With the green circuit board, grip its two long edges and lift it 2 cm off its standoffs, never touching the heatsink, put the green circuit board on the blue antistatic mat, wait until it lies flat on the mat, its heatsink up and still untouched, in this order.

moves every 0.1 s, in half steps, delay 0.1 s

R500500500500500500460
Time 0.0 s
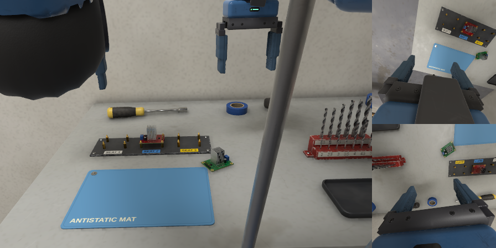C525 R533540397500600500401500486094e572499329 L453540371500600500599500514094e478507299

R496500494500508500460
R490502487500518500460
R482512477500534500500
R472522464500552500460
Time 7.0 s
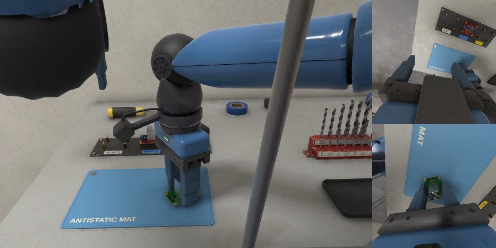C525 R500584351500600500449500586039e565504309 L453540371500600500599500514094e478507299

hold
R500502500
hold
R500500500
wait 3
R500500500500500500519
hold
hold
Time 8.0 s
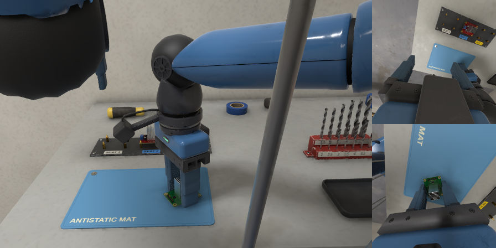C525 R500584351500600500449500586040e565504309 L453540371500600500599500514094e478507299

hold
hold
hold
hold
R500492500
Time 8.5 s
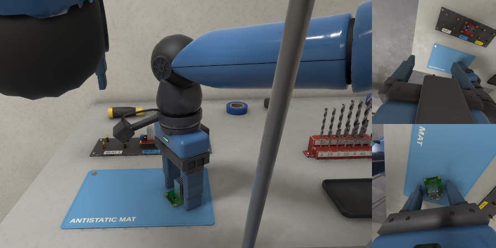C525 R500584351500600500449500586058e565504309 L453540371500600500599500514094e478507299

R500482500
R500464500
R500444500
R500424500
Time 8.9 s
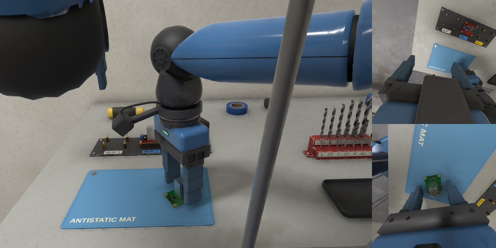C525 R500579351500600500449500586059e566504309 L453540371500600500599500514094e478507299

R501408498
R501406498
R498414499
R498436499
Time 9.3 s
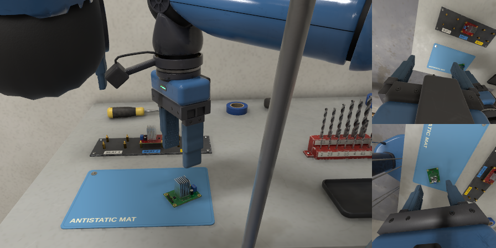C525 R500560351499600500449499586059e568505308 L453540371500600500599500514094e478507299

R500458500
R500478500
hold
R500500500
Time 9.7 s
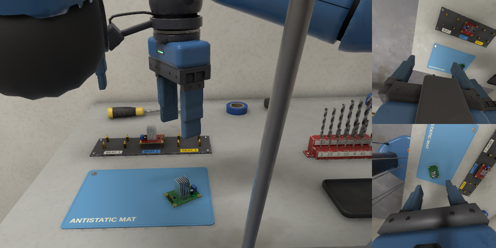C525 R500550351500600500449500586059e567504308 L453540371500600500599500514094e478507299

hold
hold
hold
hold
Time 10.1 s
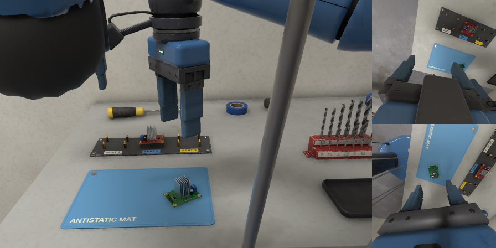C525 R500550351500600500449500586059e567504308 L453540371500600500599500514094e478507299

hold
hold
hold
hold
